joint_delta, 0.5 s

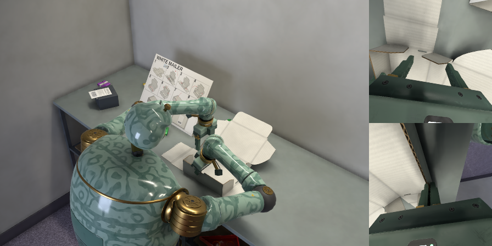R joints 83 21 -78 107 105 -93 20, 445 33 878, 0 38 -92, -100 -1 -1, 3. L joints 93 22 -76 78 120 -122 5, 584 120 903, 1 1 -100, 100 -2 1, 81. Torso joints 240. Base. Camera -472 -782 2053, 57 56 -60, 70 -72 -1

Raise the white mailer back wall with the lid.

R494498496493486503501497 L491554481649543493605498 T499 B500500500
